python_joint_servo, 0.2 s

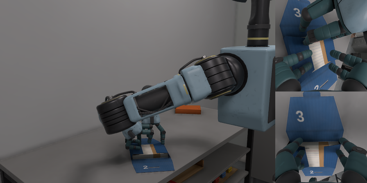R joints 76 10 -96 69 -94 77 10, 488 6 34, -9 7 -99, -65 -76 0, 92, tips 19 -54 131, 19 54 131, -19 50 132, -19 -54 131. L joints 61 41 -80 85 -71 64 -107, 462 71 50, -18 -62 -76, -69 -47 55, 36, tips 19 26 110, 19 -26 111, -19 -29 113, -19 26 111. Torso joints 702. Base. Camera -268 865 496, 68 -70 -20, -72 -70 -1
right.servo_j([1.331, 0.167, -1.667, 1.196, -1.634, 1.342, 0.170])
right.gripper.move(0.092)
right.move_thumb(0.019, -0.054, 0.131)
right.move_index(0.019, 0.054, 0.131)
right.move_middle(-0.019, 0.050, 0.132)
right.move_ring(-0.019, -0.054, 0.131)
left.servo_j([1.073, 0.718, -1.405, 1.483, -1.233, 1.110, -1.876])
left.gripper.move(0.036)
left.move_thumb(0.019, 0.026, 0.110)
left.move_index(0.019, -0.026, 0.111)
left.move_middle(-0.019, -0.029, 0.113)
left.move_ring(-0.019, 0.026, 0.111)
torso.move(0.702)
base.move(0.000, 0.000, 0.000)

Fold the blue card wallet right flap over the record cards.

right.servo_j([1.327, 0.171, -1.671, 1.205, -1.642, 1.331, 0.177])
right.move_middle(-0.019, 0.048, 0.133)
left.servo_j([1.077, 0.700, -1.373, 1.327, -1.184, 1.190, -2.005])
left.gripper.move(0.037)
left.move_index(0.019, -0.026, 0.110)
left.move_middle(-0.019, -0.026, 0.110)
